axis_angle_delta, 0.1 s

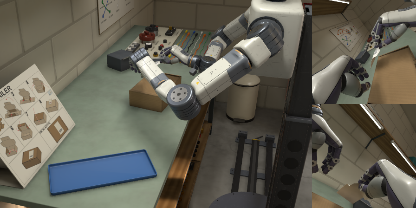R 513 -116 1027, 86 -14 -48, 47 -8 88, 0, tips 15 41 124, 21 51 126, 4 51 125, -12 48 121, -28 49 110. L 571 -6 999, 14 -38 -91, -31 86 -41, 10, tips 15 -34 124, 21 -59 125, 4 -59 125, -13 -60 122, -28 -61 109. Base. Camera 100 1541 1704, 22 -85 -47, -97 -26 1

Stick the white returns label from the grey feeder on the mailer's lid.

right position: -1.6 1.9 0.0; rotation: -0.03 -0.67 0.75 1.3; thumb: 0.1 0.8 -0.2; index: -0.1 -1.0 -0.4; middle: 0.0 -0.3 -0.1; ring: 0.0 0.1 0.0; little: 0.0 0.0 0.0
left position: 0.0 0.0 0.0; gripper: 1.0; thumb: 0.0 0.0 0.0; index: 0.0 0.0 0.0; middle: 0.0 -0.1 0.0; ring: 0.0 0.0 0.0; little: 0.0 0.0 0.0
base: 0.0 0.0 0.0
